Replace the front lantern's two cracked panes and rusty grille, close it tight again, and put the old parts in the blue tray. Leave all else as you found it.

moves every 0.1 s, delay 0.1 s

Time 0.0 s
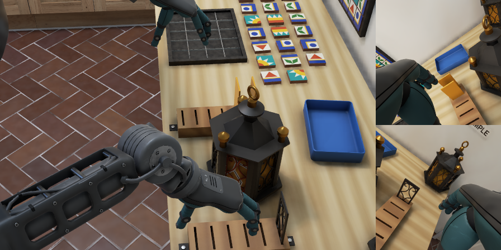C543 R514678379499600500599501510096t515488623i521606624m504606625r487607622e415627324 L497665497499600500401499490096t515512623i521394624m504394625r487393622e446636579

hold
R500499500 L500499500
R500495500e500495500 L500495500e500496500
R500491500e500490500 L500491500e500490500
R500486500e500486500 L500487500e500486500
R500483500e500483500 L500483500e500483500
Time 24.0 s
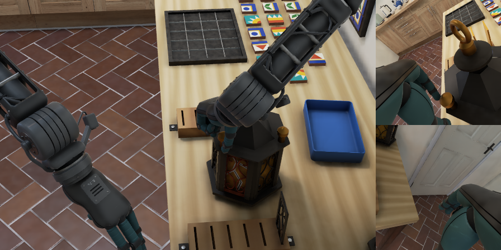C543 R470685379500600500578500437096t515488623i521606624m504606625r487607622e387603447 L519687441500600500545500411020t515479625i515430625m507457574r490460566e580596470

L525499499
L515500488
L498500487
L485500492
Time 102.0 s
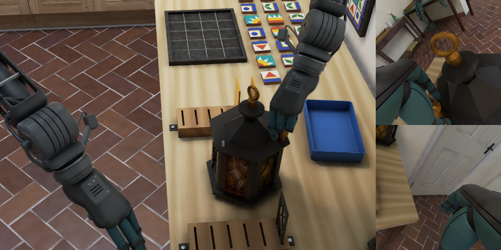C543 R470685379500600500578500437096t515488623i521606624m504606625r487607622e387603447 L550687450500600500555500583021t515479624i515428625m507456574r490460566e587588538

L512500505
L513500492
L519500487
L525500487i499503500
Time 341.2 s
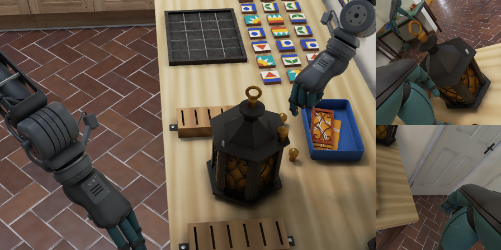C543 R470685379500600500578500437096t515488623i521606624m504606625r487607622e387603447 L569689470499600500578500562031t515485624i515422625m507457574r490460566e602567530

L502532543500493500500
L495532543500493500500
L491532543500494499500
L489531541500494499500
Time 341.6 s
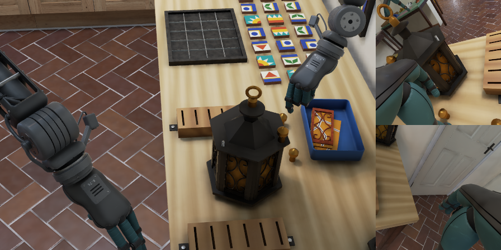C543 R470685379500600500578500437096t515488623i521606624m504606625r487607622e387603447 L569703488499600500572501570031t515485624i515422625m507457574r490460566e595574539

L489531536500495500500
L491530529500495500500
L495524516
L498516506e486515503
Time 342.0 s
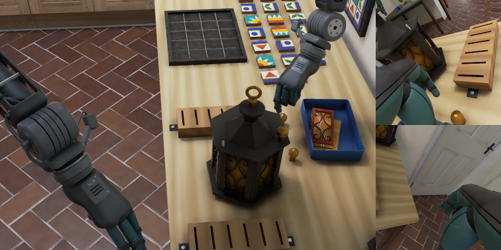C543 R470685379500600500578500437096t515488623i521606624m504606625r487607622e387603447 L565716503500600500566500575031t515485624i515422625m507457574r490460566e586583546

L500508500e491509502
L499503501500500500500e497503501
hold
hold
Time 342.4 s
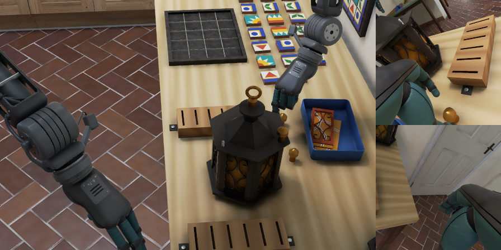C543 R470685379500600500578500437096t515488623i521606624m504606625r487607622e387603447 L565719503500600500566500575031t515485624i515422625m507457574r490460566e583587546

hold
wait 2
L500509499t500495500i500505500
L500517498e489517495
L499521498t500495500e485521495
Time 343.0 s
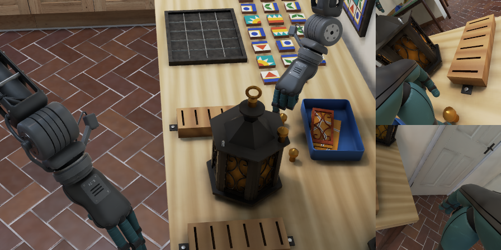C543 R470685379500600500578500437096t515488623i521606624m504606625r487607622e387603447 L565722503500600500566500575028t515483624i515424625m507457574r490460566e581590545

L499519500t500496500i500504500e485519495
L500512500t500497500i500504500e490512497
Lt500497500i500504500
Lt500496500i500504500
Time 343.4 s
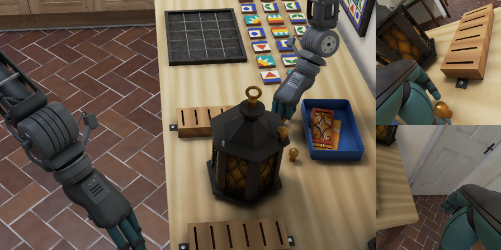C543 R470685379500600500578500437096t515488623i521606624m504606625r487607622e387603447 L565728502500600499566501575021t515479624i515428625m507457574r490460566e576595544

Li500504500
Lt500496500i500504500
Lt500496500i500504500
Li500504500
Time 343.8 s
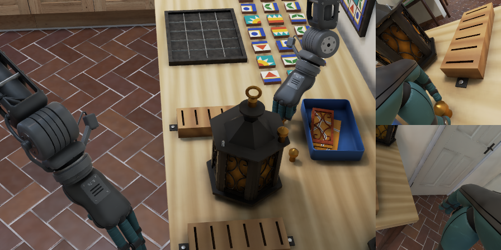C543 R470685379500600500578500437096t515488623i521606624m504606625r487607622e387603447 L565728502500600500566500575015t516475624i516433625m507457574r490460566e576596544

Lt500496500i500504500
Lt499500500i500501500
Lt500494498i501506498m500500499
Lt501488496i502511496m500500497r500500497
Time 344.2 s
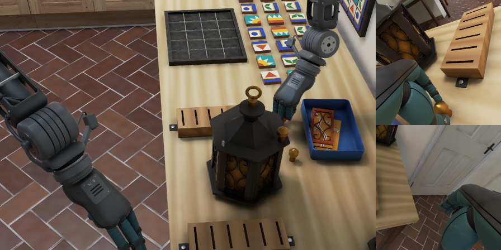C543 R470685379500600500578500437096t515488623i521606624m504606625r487607622e387603447 L565728502500600500566500575012t515473625i515436626m507457574r490460566e576595544

L500499500t502484495i502514495
L500494500m500500497r500500497
L500486500m500500497r500500497e503489510
L499474499500503500500m500500497e508480515
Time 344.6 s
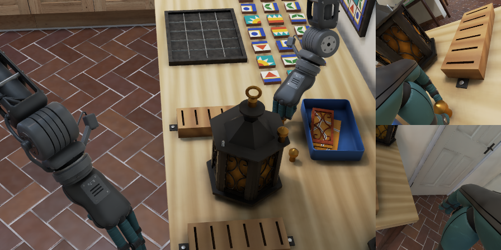C543 R470685379500600500578500437096t515488623i521606624m504606625r487607622e387603447 L565726502500600500566500575009t515471624i516437625m507457571r490460562e577593546

L496464496500507500500m500500497r500500497e516471513
L492456490500510500500
L485453485500512500500m500500497r500499497
L478455480500513500500
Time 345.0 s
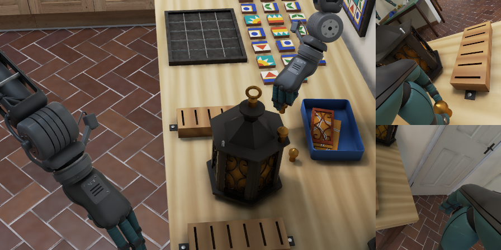C543 R470685379500600500578500437096t515488623i521606624m504606625r487607622e387603447 L563713500500600500572500569009t515471624i516437625m507457568r490460559e583583550

L473458475500513501500m500500497r500499498
L470463471500512501500
L468467470500512500500m500499498r500499499
L466469469500512500500
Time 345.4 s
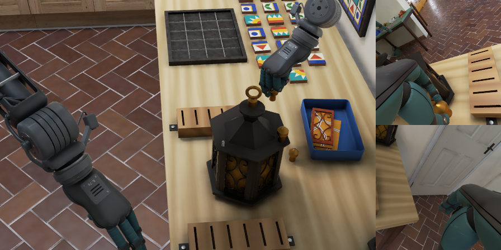C543 R470685379500600500578500437096t515488623i521606624m504606625r487607622e387603447 L550693489500600500585500552010t515471624i516437625m507456564r490458557e592572546

L466471468500512500500
L468477470500511500500
L473483475500509500500
L482493484500506501500
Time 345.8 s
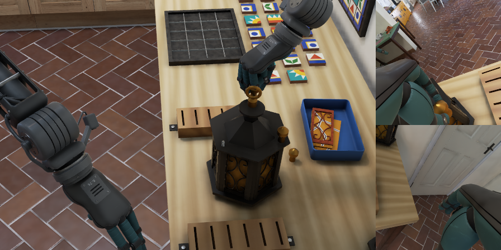C543 R470685379500600500578500437096t515488623i521606624m504606625r487607622e387603447 L536682475500600500593500537010t515471624i516437625m507456563r490458556e593577541

L491502491500503501500
L497505497
hold
hold
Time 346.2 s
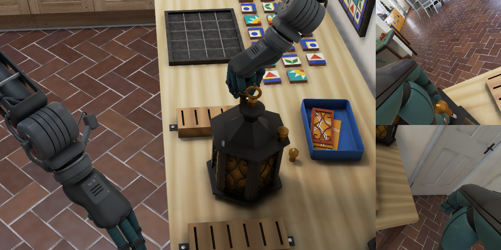C543 R470685379500600500578500437096t515488623i521606624m504606625r487607622e387603447 L533682472500600500594500533010t515471624i516437625m507456563r490458556e592580539

hold
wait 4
L500502501
L501503502500501500500
L500504502
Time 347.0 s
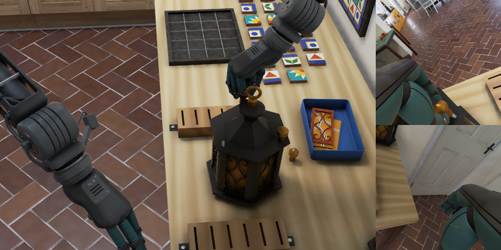C543 R470685379500600500578500437096t515488623i521606624m504606625r487607622e387603447 L533682472500600500594501533010t515471624i516437625m507456563r490458556e592580539

L500504501
L500504500
L500504500
L500504500
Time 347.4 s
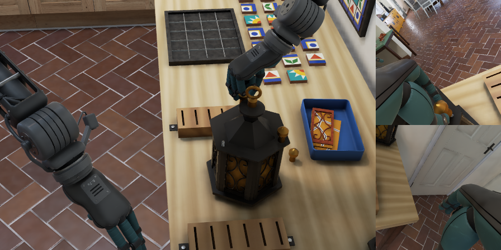C543 R470685379500600500578500437096t515488623i521606624m504606625r487607622e387603447 L533684473499600500595501532010t515471624i516437625m507456563r490458556e592581538

L500505500
L500505500
L500505500
L500504500
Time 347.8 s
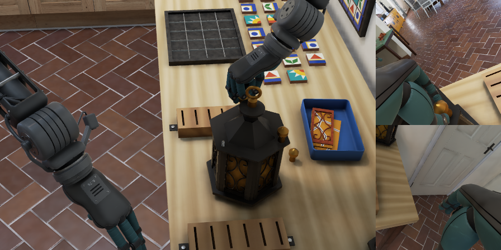C543 R470685379500600500578500437096t515488623i521606624m504606625r487607622e387603447 L533686473499600500595501532010t515471624i516437625m507456563r490458556e592583538

L500503500500507499500
L500500500500500500500
hold
hold
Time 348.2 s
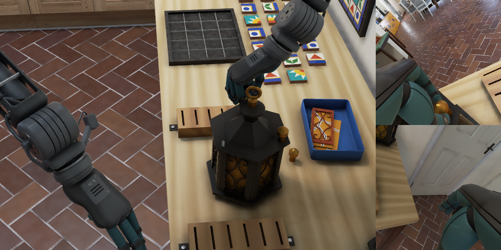C543 R470685379500600500578500437096t515488623i521606624m504606625r487607622e387603447 L533687473499600500595501532010t515472624i516437625m507456563r490458556e591583538

hold
hold
hold
L500500500500514500500
L500500500500525500500
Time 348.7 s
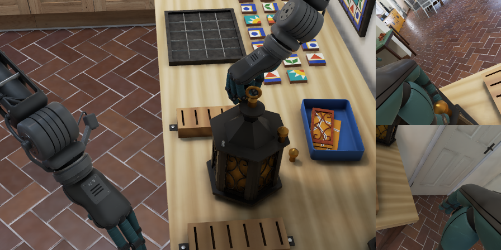C543 R470685379500600500578500437096t515488623i521606624m504606625r487607622e387603447 L533687473499600500595501532010t515472624i516437625m507456563r490458556e591583538

L500500500500518500500
L500500500500507500500
hold
hold
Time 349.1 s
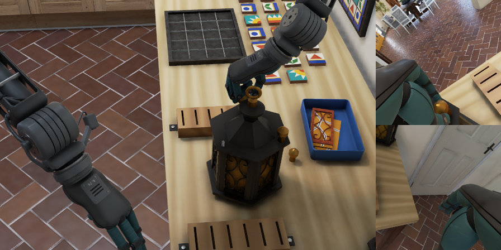C543 R470685379500600500578500437096t515488623i521606624m504606625r487607622e387603447 L533687473499600500600501508010t516472624i516437625m507456563r490458556e592585533

Lt501489497i501510497r500499500
L500501500t500496499i500503499r500499500
Lt500501500i500499500r500501500
L500500500500498500500t500503500i500497500r500501500
L500500500500493500500t500505500i500496500
L500500500500487500500
L500500500500484500500i500496500m500501503r500501502
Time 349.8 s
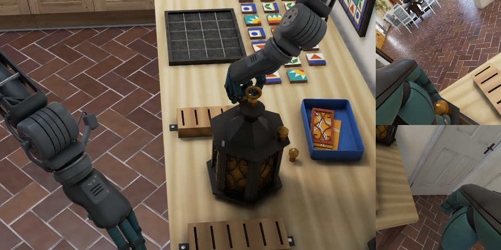C543 R470685379500600500578500437096t515488623i521606624m504606625r487607622e387603447 L533687473499600500599501515016t516476624i515433625m507456563r490458556e592584535

L500499500499484500500t499502500i500497500m500500506r500501505
L500499501496490499500t499501501i500497501m500500506r500502506
L499500503493497497500t499501501m499500506r500501506
L499501503489500496500i500499500m499501505r500500505
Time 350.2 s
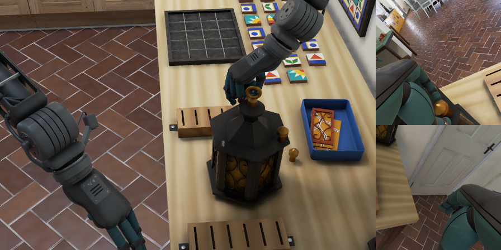C543 R470685379500600500578500437096t515488623i521606624m504606625r487607622e387603447 L533686473500600497595501532020t516478624i515429625m507456569r490459561e591582538

L499501503486500495500m500500502
L499500504485500494500m500500502
L499500503485500495500
L499500502487500496500m500500502
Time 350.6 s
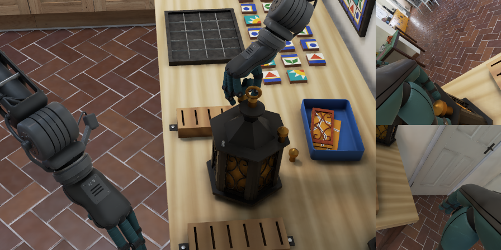C543 R470685379500600500578500437096t515488623i521606624m504606625r487607622e387603447 L533687473508597476595500533021t515478625i515428625m506457573r490459566e589579545

L500500502491500496500
L499500501495500498500
hold
hold
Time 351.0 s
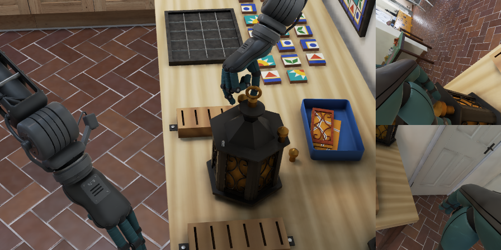C543 R470685379500600500578500437096t515488623i521606624m504606625r487607622e387603447 L532686474512593465595500533021t515478625i515428625m506457574r490459566e588578547

hold
hold
L504500493
L509500488
L515500492
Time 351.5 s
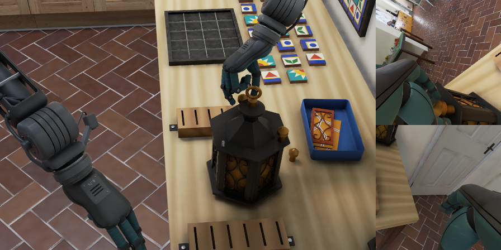C543 R470685379500600500578500437096t515488623i521606624m504606625r487607622e387603447 L533687473512593465595500533021t515478625i515428625m506457574r490459566e588579547

L518500502
L510500510
L497500515
L492501523i501503500
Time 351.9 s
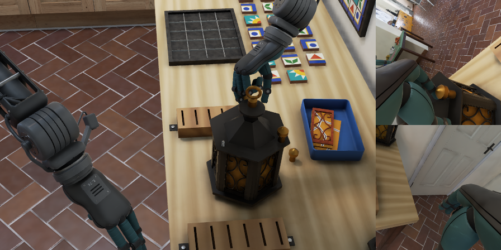C543 R470685379500600500578500437096t515488623i521606624m504606625r487607622e387603447 L539686472512593464594500533023t515478625i514424625m506457574r490459566e592575545

L494501527i502506500
L490501514i502511500
L484500495i501511499
L489500480
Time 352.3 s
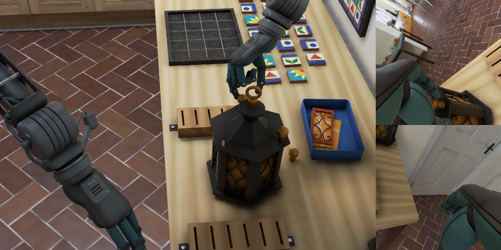C543 R470685379500600500578500437096t515488623i521606624m504606625r487607622e387603447 L536687479512593465595500533021t515478625i515427626m506457574r490459566e590574548

L506499474i500499500
L518499482
L520500497
L511501509i500498500
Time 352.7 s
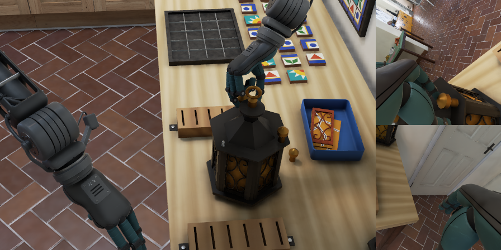C543 R470685379500600500578500437096t515488623i521606624m504606625r487607622e387603447 L537686470512593465595500533020t515478625i516429625m506457574r490459566e591577544

L497500515
L491501523i500502500
L494501527
L491500515i502510499
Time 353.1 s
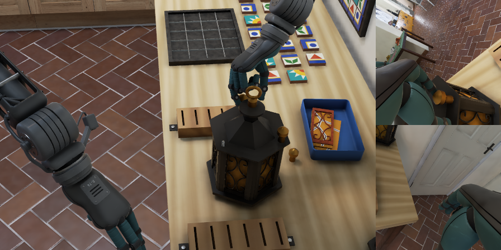C543 R469685379500600500578500437096t515488623i521606624m504606625r487607622e387603447 L536686476512593465594500533025t515478625i514419626m506457574r490459566e591574547

L484500497i502512499
L488500481
L505500473i499500500
L519500481i499497500
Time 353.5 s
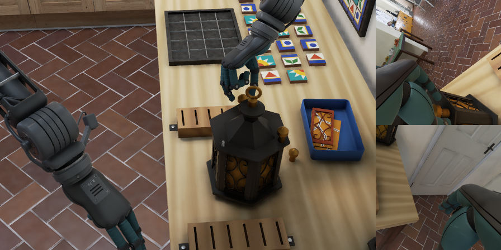C543 R469685379500600500578500437096t515488623i521606624m504606625r487607622e387603447 L532687475512593465595500533019t515478625i516431625m506457574r490459566e587578549

L520500497
L511500510
L497500515
L492501522
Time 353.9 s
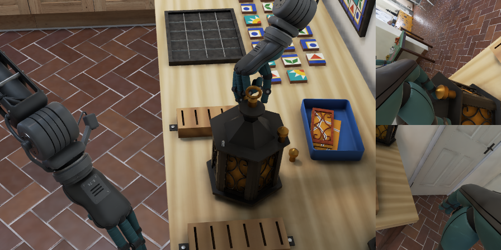C543 R470685379500600500578500437096t515488623i521606624m504606625r487607622e387603447 L539686471512593465594500533022t515478625i514425625m506457574r490459566e591576545

L493501527i502506500
L491500516i503511500
L484500497i502512499
L488500480i500505500
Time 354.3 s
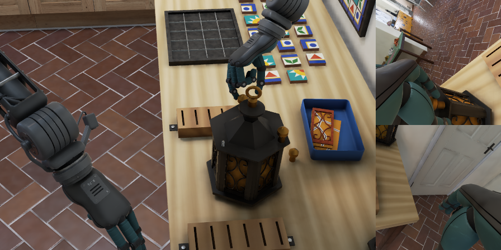C543 R470685379500600500578500437096t515488623i521606624m504606625r487607622e387603447 L535687479512593465595500533021t515478625i516428626m506457574r490459566e588576549

L505500473i499499500
L519499482i499497500e507501490
L520500497
L510501510
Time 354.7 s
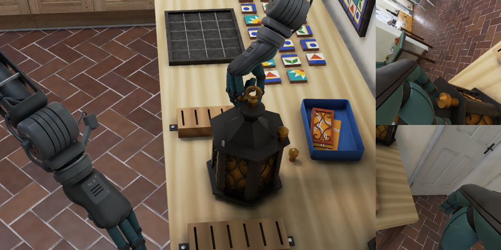C543 R470685379500600500578500437096t515488623i521606624m504606625r487607622e387603447 L536687470512593465595500533020t515478625i515429625m506457574r490459566e588579547

L497500514
L492501522
L494501526
L491500516i503510500
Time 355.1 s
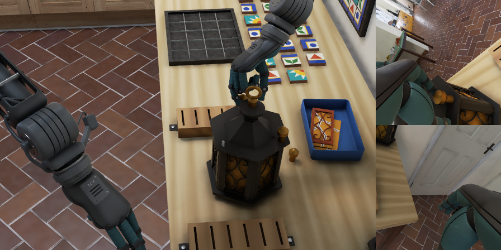C543 R469685379500600500578500437096t515488623i521606624m504606625r487607622e387603447 L537687475512593464594500533025t515478625i513420626m506457574r490459566e590576548

L484500497i502511499
L489500480
L505500474i499500500
L519499482i499498501
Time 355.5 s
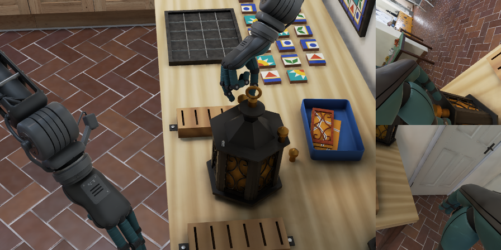C543 R469685379500600500578500437096t515488623i521606624m504606625r487607622e387603447 L532687475512593465595500533020t515478625i516430625m506457574r490459566e586578550

L520500497
L510500510i500499500
L497500515
L492501522
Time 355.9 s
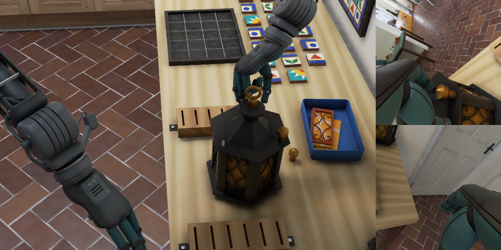C543 R470685379500600500578500437096t515488623i521606624m504606625r487607622e387603447 L539686471512593465594500533022t515478625i514425626m506457574r490459566e590577546

L494501526i502506499
L490501516i502511499
L484500497i501511499
L488500480i500503500
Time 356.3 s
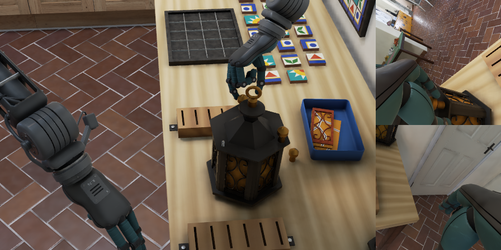C543 R470685379500600500578500437096t515488623i521606624m504606625r487607622e387603447 L535687479512593465595500533021t515478625i515428625m506457574r490459566e587577550

L505500473i500499500
L519499482
L521499497
L511500510
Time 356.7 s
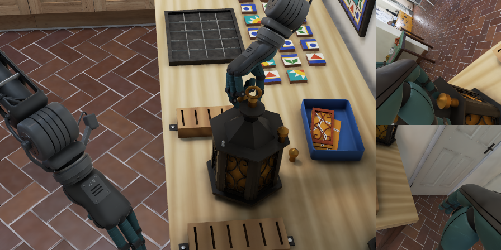C543 R470685379500600500578500437096t515488623i521606624m504606625r487607622e387603447 L537687471512593465595500533020t515478625i516429625m506457574r490459566e589578547

L496501515
L491501522
L494501527
L491500515i502509500
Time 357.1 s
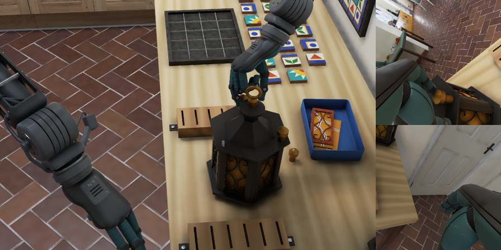C543 R469685379500600500578500437096t515488623i521606624m504606625r487607622e387603447 L537687475512593464594500533024t515478625i514421626m506457574r490459566e589576548

L484500496i501509499
L488500480
L505500474i500499500
L519499482
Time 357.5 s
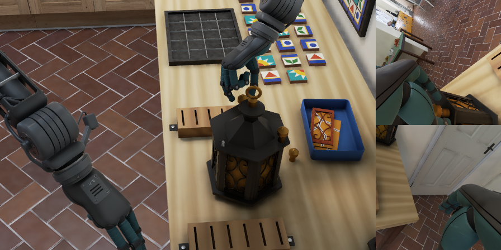C543 R469685379500600500578500437096t515488623i521606624m504606625r487607622e387603447 L533687474512593465595500533020t515478625i516430625m506457574r490459566e586579549

L520500497
L510501510i499499500
L496500515
L492501522
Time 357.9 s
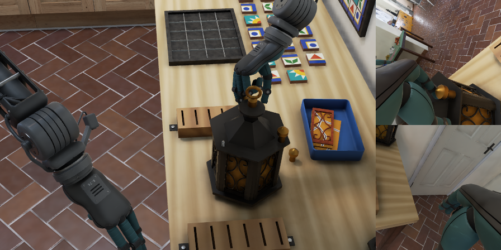C543 R470685379500600500578500437096t515488623i521606624m504606625r487607622e387603447 L539687472512593464594500533023t515478625i514423626m506457574r490459566e589577548

L495501527i502507500
L491500516i503511499
L484499498i502512499
L485500486
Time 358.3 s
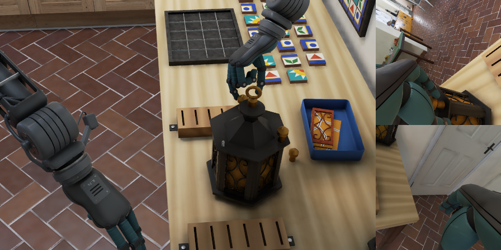C543 R470685379500600500578500437096t515488623i521606624m504606625r487607622e387603447 L536687479512593465595500533022t515478625i515427626m506457574r490459566e588575550

L497501484i499499500
L504500489
L501500496i499497501
Li500498500
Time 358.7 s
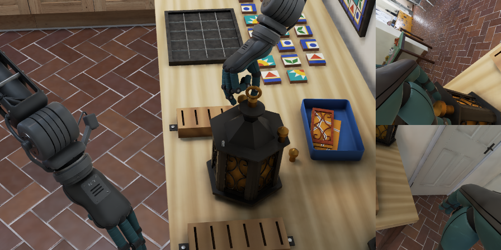C543 R470685379500600500578500437096t515488623i521606624m504606625r487607622e387603447 L533687473512593465595500533020t515478625i515430625m506457574r490459566e586579550

hold
hold
hold
L503499493
L508499488
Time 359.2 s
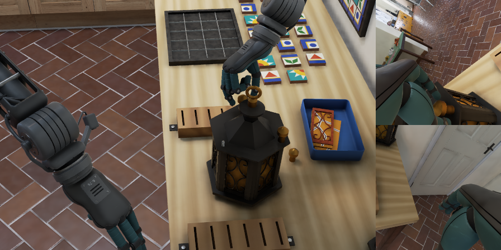C543 R470685379500600500578500437096t515488623i521606624m504606625r487607622e387603447 L533687473512593465595500533021t515478625i515428625m506457574r490459566e586580550

L516500492
L520500502
L510500510
L495500516
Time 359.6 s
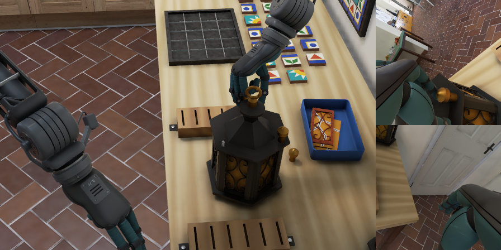C543 R470685379500600500578500437096t515488623i521606624m504606625r487607622e387603447 L538687471512593465595500533021t515478625i515427625m506457574r490459566e589578547

L492501523i501504500
L494501526i502507500
L490501513i502512500
L484500494i501511499
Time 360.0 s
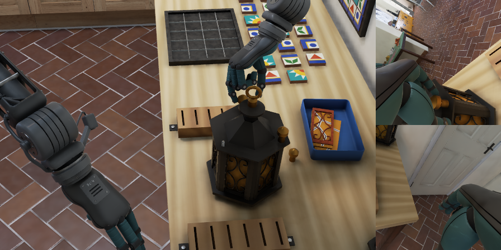C543 R469685379500600500578500437096t515488623i521606624m504606625r487607622e387603447 L536687478512593465594500533024t515478625i515421626m506457574r490459566e589575549

L490500479i500502500
L507499474i500498500
L519499483
L519500498
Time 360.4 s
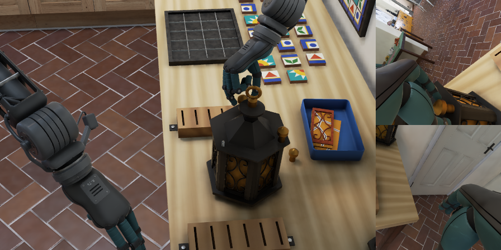C543 R470685379500600500578500437096t515488623i521606624m504606625r487607622e387603447 L535687471512593465595500533020t515478625i516429626m506457574r490459566e587579548

L509501510
L496500515
L492501523
L494501526
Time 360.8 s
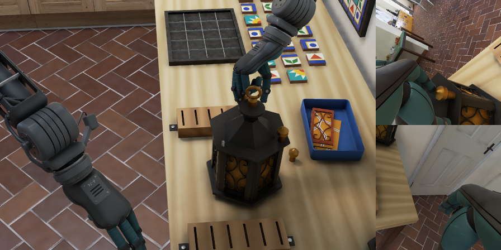C543 R470685379500600500578500437096t515488623i521606624m504606625r487607622e387603447 L538687472512593464594500533023t515478625i514423626m506457574r490459566e589577548

L490501514i502510499
L484500495i501510499
L490500479i500503500
L506499474i499499500
